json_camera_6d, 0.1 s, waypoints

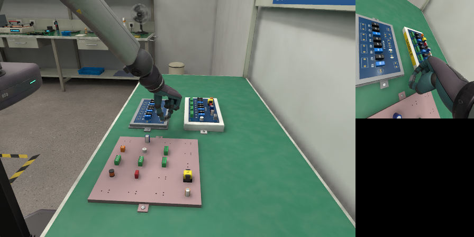R -42 -11 827, -2 90 44, 70 -31 64, 9, tips 15 30 124, 15 63 125, 7 45 62, -10 42 56, -22 42 51. Base. Camera 422, 2 -89 -45
{"arm": {"position": [-0.042, -0.011, 0.827], "rotation": [-0.714, -0.323, 0.622, 0.700, -0.307, 0.645], "gripper": 0.009, "thumb": [0.015, 0.030, 0.124], "index": [0.015, 0.063, 0.125], "middle": [0.007, 0.045, 0.062], "ring": [-0.010, 0.042, 0.056], "little": [-0.022, 0.042, 0.051]}, "base": [0.000, 0.000, 0.000]}

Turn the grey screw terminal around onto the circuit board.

{"arm": {"position": [-0.050, -0.021, 0.848], "rotation": [-0.872, -0.234, 0.430, 0.489, -0.388, 0.781], "gripper": 0.000, "thumb": [0.016, 0.041, 0.121], "index": [0.017, 0.053, 0.122], "middle": [0.007, 0.045, 0.062], "ring": [-0.011, 0.042, 0.056], "little": [-0.021, 0.042, 0.051]}, "base": [0.000, 0.000, 0.000]}
